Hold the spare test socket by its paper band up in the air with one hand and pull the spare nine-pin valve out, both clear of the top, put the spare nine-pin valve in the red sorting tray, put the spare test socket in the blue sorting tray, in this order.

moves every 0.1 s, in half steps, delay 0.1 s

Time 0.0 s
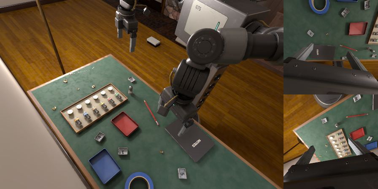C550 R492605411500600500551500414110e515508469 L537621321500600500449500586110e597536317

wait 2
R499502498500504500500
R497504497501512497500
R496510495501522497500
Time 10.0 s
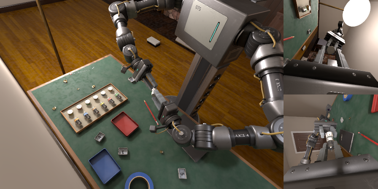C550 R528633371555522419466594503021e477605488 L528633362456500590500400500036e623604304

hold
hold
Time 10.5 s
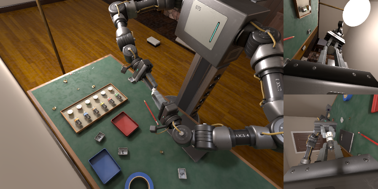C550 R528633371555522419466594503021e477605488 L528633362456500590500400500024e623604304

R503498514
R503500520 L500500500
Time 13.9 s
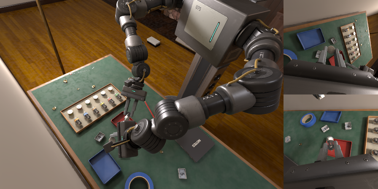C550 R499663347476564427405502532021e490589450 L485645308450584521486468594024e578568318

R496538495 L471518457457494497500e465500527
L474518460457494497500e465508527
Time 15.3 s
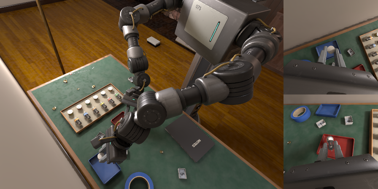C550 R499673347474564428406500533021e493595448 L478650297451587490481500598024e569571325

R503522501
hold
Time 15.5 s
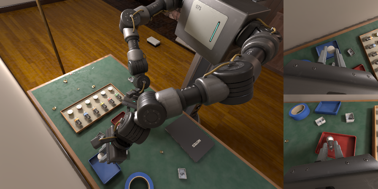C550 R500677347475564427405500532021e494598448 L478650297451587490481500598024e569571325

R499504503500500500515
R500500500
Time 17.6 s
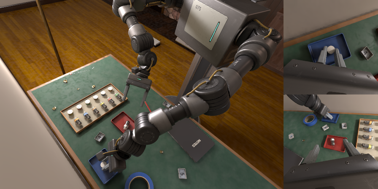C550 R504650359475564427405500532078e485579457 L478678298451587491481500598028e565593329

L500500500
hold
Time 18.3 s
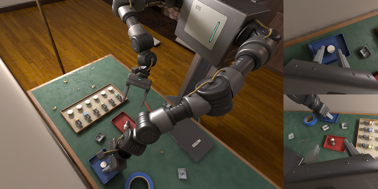C550 R504650359475564427405500532078e485579457 L479674298451587491481500598040e567589327

L527402506e542418463
L525404506500500500523e539424470
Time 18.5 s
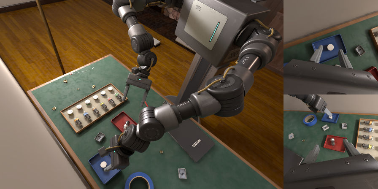C550 R504650359475564427405500532078e485579457 L482664298450586491481500598065e573579321

L520418504e528432482
L516438503e520452489
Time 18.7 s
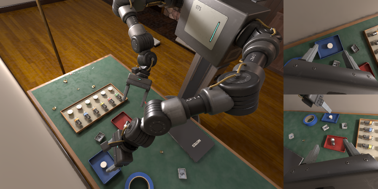C550 R504650359475564427405500532078e485579457 L484657299450586490481500598081e575575319

L509464501e511476494
Le505494496
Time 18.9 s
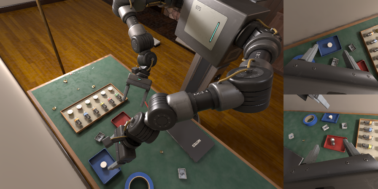C550 R504650359475564427405500532078e485579457 L485651299450586490481500598081e577569318

hold
L502502499
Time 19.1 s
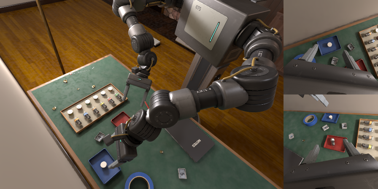C550 R504650359475564427405500532078e485578457 L486649299450586491481500598081e578569317

hold
hold
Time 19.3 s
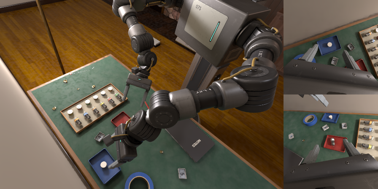C550 R504650359475564427405500532078e485578457 L486649299451586491481500598081e578569317

hold
hold
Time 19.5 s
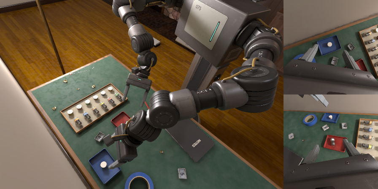C550 R504650359475564427405500532078e485579457 L486649299451586491481500598081e578569317

hold
hold
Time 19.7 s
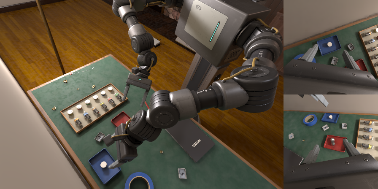C550 R504650359475564427405500532078e485578457 L486649299451586491481500598081e578569317

hold
hold
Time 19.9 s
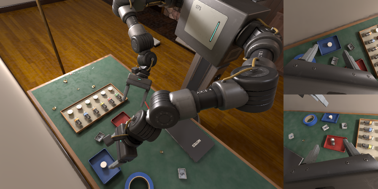C550 R504650359475564427405500532078e485578457 L486649299451586491481500598081e578569317

hold
hold
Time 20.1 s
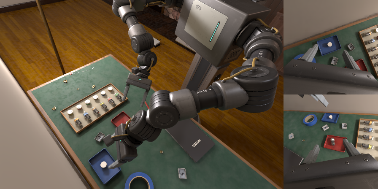C550 R504650359475564427405500532078e485578457 L486649299451586491481500598081e578569317

done
